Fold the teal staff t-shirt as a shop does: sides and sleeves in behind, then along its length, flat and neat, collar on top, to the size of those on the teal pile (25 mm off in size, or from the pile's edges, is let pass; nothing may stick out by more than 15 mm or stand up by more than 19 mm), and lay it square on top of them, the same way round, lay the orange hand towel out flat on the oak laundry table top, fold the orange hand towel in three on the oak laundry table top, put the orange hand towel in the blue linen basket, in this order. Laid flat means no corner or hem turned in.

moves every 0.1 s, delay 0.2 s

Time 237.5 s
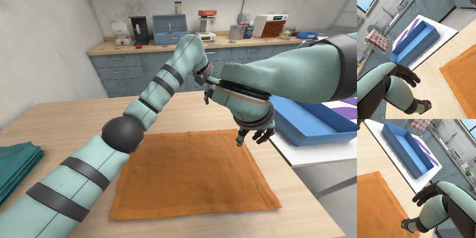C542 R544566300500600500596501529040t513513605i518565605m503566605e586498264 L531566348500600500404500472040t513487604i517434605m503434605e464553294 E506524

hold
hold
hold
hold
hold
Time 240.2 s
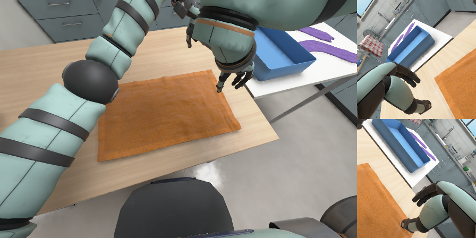C563 R536564307499600500591501541040t513513605i518565605m503566605e582494285 L517563354500600500408499460040t513487604i517434605m503434605e457548292 E494546

R510511488500504500500 L516511491501504499500
R509512490500504500500 L514511492500503500500
R507512491500504500500 L512512492500503500500
R506512492499504499500 L510512493500504500500
R505513494499504499500 L509513495500504500500
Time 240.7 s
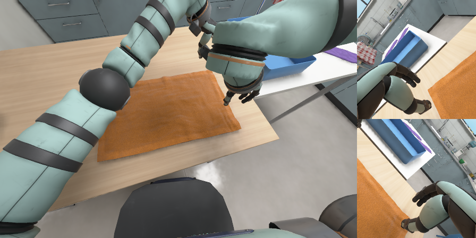C563 R542571301499600500594500533040t513513605i518565605m503566605e587498286 L527569349500600500406500466040t513487604i517434605m503434605e463551290 E494546

R504514496500504500500 L506513496500504500500
R503514497500504500500 L504514496500504499500e501501499
R502514498 L503514497e499501500
R500515499 L501515499500501500500e500501499
R500516499 L500517499e500503499
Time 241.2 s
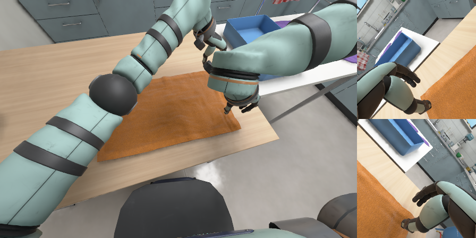C563 R545579298500600500597500526040t513513605i518565605m503566605e587503289 L532578347500600500403500474040t513487604i517434605m503434605e465553289 E494546

R501516499 L499518499e500506499
R500516499 L499518498e501507498
R499514499 L500515498e501505498
R500510499 L499511498e500502499
R500506499 L498507498e500501500
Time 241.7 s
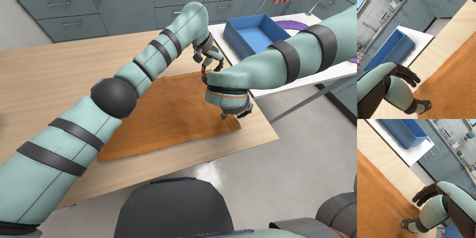C563 R546589298500600499597500525040t513513605i518565605m503566605e586509293 L533588348500600500403500475040t513487604i517434605m503434605e465556288 E494546

R499502499 L498503498e501499499
hold
hold
hold
hold
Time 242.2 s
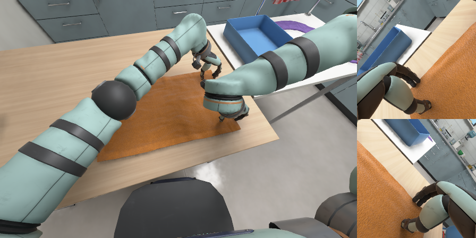C563 R546593298500600500597500525040t513513605i518565605m503566605e585512295 L533593348500600500403500475040t513487604i517434605m503434605e464557288 E494546

hold
R499499500
hold
hold
L499498498
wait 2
R499499499 L499499498
R499500499 L499501498
R500501499 L498501498
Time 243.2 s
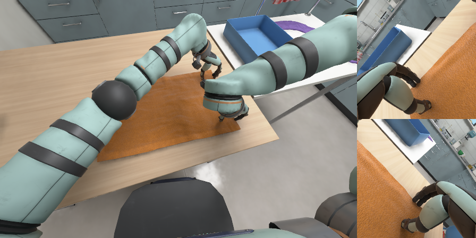C563 R546593299500600500597500525040t513513605i518565605m503566605e585512295 L533593348500600500403500475040t513487604i517434605m503434605e465557288 E494546

R500501499 L498501498
R499501499 L499502498
R499501499t499500500 L499503498t500501500
Rm500500501
L498502498i501500501m500501501
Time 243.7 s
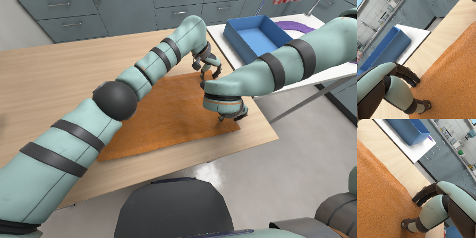C563 R546594299500600500597500525040t513513605i518565605m503566605e585513296 L534594348500600500403500475039t512486604i517434605m503434605e465557288 E494546

Lt501501501
L499501499
Rm501500500
Rt499500499
L498502498t501501500
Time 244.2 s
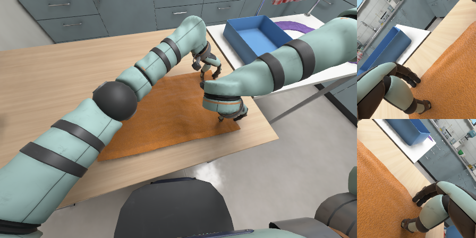C563 R546594299500600500597500525040t513513605i518565605m503566605e585513296 L534594348500600500403500475039t512486605i518435606m504435605e465557288 E494546

hold
hold
Rt499503500i500497499m500497500 Lt501497500i500505500m500504500
Rt500505501i500495500m500495500 Lt501495500i500507500m500506500
hold
Ri500496500m500495500 L498501499t500495500i500507500m500506500
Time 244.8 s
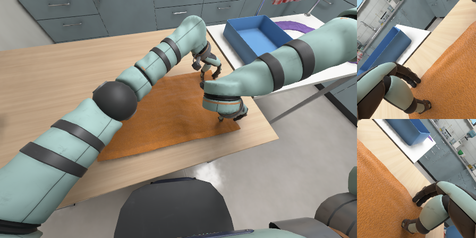C563 R546594299500600500597500525038t513514604i518564605m504564605e585513296 L534594348500600500403500475037t512486605i518436606m504436606e465557288 E494546

R500501500t500505500i500495500m500495500 Lt500495500i500507500m500506500
R500501500t500505500i500495500 Lt500495500i500508500m500506500
Rt500506500i500495500m500495500 Lt500494500i500508500m500506500
Rt500506500i500495500m500496500 L499502498t500494500i500508499m500506500
Rt500507499i500495500m499496500 Lt500493500i500509499m500506500
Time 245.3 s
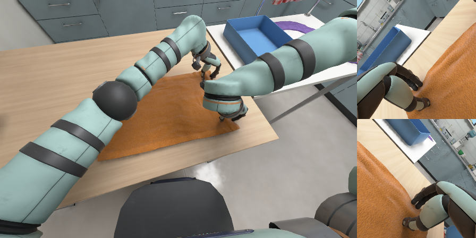C563 R546594299500600500597500525028t512517605i518558605m504557605e585513296 L534594348500600500403500475023t512482605i518446606m504445606e465557288 E494546

Rt500507499i500495500m499496500 Lt501493499i500508499m500506499
Rt500507499i500495500m500496500 Lt501492500i500506500m500505500
Ri500494500m500496500 Lt501492499i500506499m500505500
R500500499t500504500i500494500m500496500 L499501499t500493499i500506498m500504500
Rt500504500i500494500m500496500 Lt500495499m500505500
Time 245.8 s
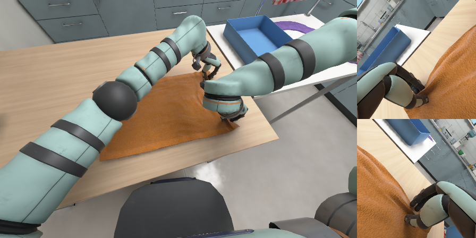C563 R546594299500600500597500525015t512524604i518552606m503551605e585513296 L534594348500600500403500475008t512476605i518456606m504453605e465557288 E494546

Rt500504500i500493499m500495500 Lt500497499m500505500
R499501500t500505500i500493499m500495500 L499502499m500505500
Rt500506500i500493499m500495500 Lt500495499i499499500m500501499
Rt500507500i500494499m500495500 Lt501483495i499506497m500503497
Rt500503499i500494498m500495500 Lt503473489i498513493m500507495
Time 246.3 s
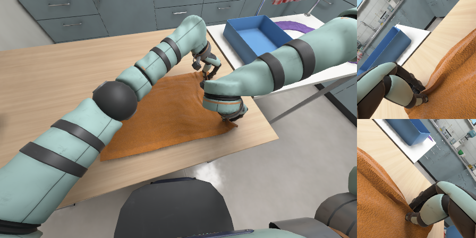C563 R546594299500600500597500525006t512527605i518545606m503545605e585513296 L534594348500600500403500475003t512475605i518459605m504459606e465557288 E494546

R500501499i500497499m500494500 L499501499t504467484i498519490m501510494
Rt501511497i499494498m500497498 Lm501509495
Rt502524492i498488495m501495496 L499501499
Rt504535485i497482490m501492494 Lt504468485
Rt505536482i497479488m501491494 Li498519490m502508496
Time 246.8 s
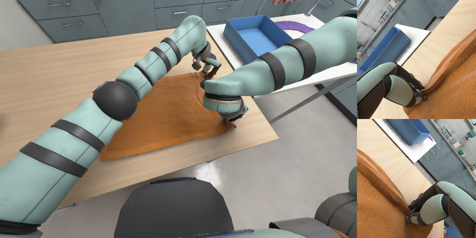C563 R546594299500600500597500525002t512526605i518541605m503541606e585513296 L534594348500600500403500475000t512472604i517459605m502460604e465557288 E494546

L499502499
Rt504533483 Lm502509495
R500501500t504533483 Lt504468484
hold
R500502500 Lt504467484i497520489m502509495
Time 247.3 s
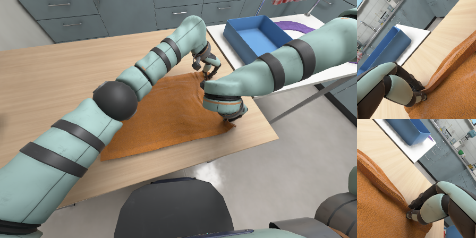C563 R546594299500600500597500525000t513530605i518541605m504541605e585513296 L534594348500600500403500475000t513471605i518460605m504460605e465557288 E494546

hold
R500501500i497479488
Lm502510495
L499501498
hold
L499502499
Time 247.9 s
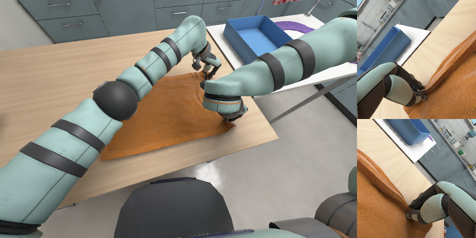C563 R546594299500600500597500525000t513530605i518542605m504542605e585513296 L534594348500600500403500475000t513471605i518460605m503460605e465557288 E494546

hold
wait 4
R499499500 L498499498
R498496499501501500500 L497496498
R496492498501501499500 L495492498501500499500
R494488497 L494488497
